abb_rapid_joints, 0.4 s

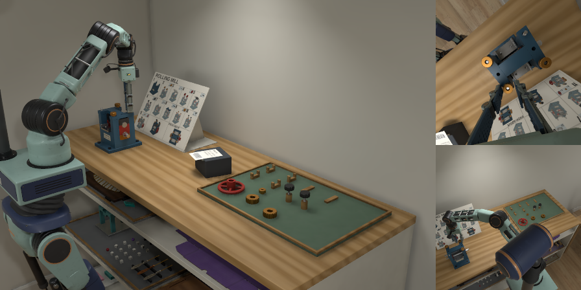R joints -16 51 38 65 -30 73 -108, 532 363 188, 0 0 -100, 35 94 0, 33. Torso joints 419. Base. Camera -519 -1542 830, 59 72 -36, 77 -63 -1
MoveAbsJ [-16.4,50.7,37.8,65.2,-29.8,73.5,-107.7], vmax, fine, tool0;
g_MoveTo 32.6;
Set_torso [418.7];
Set_base [0.0,0.0,0.0];

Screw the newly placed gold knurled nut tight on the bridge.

MoveAbsJ [-13.5,52.8,44.6,65.1,-35.4,75.3,-133.1], vmax, fine, tool0;
g_MoveTo 13.6;
Set_torso [419.6];
Set_base [0.0,-0.2,0.0];
